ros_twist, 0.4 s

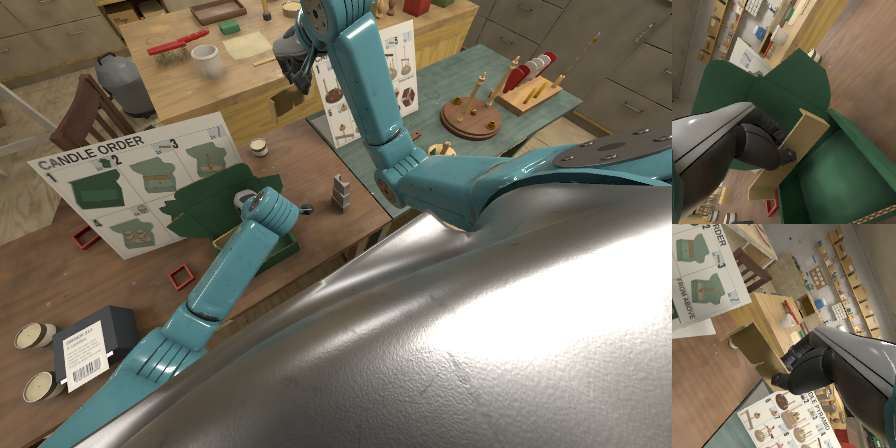R 518 -247 351, 19 -23 -96, 96 26 13, 0, tips 15 40 124, 21 53 125, 4 54 125. L 430 -13 129, 10 27 -96, -99 -7 -12, 0, tips 15 -41 124, 22 -54 125, 4 -54 125. Base. Camera 80 -36 648, 38 -26 -89, -56 -83 0

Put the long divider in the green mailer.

right_twist: {linear: {x: 0.000, y: 0.000, z: 0.000}, angular: {x: 0.00, y: 0.00, z: 0.00}}
right_gripper: {position: 0.000}
right_thumb: {thumb_x: 0.000, thumb_y: 0.000, thumb_z: 0.000}
right_index: {index_x: 0.000, index_y: 0.000, index_z: 0.000}
right_middle: {middle_x: 0.000, middle_y: 0.000, middle_z: 0.000}
left_twist: {linear: {x: -0.019, y: 0.008, z: -0.096}, angular: {x: 0.02, y: 0.07, z: -0.22}}
left_gripper: {position: 0.000}
left_thumb: {thumb_x: 0.000, thumb_y: 0.000, thumb_z: 0.000}
left_index: {index_x: 0.000, index_y: 0.000, index_z: 0.000}
left_middle: {middle_x: 0.000, middle_y: 0.000, middle_z: 0.000}
cmd_vel: {linear: {x: 0.000, y: 0.000}, angular: {z: 0.000}}
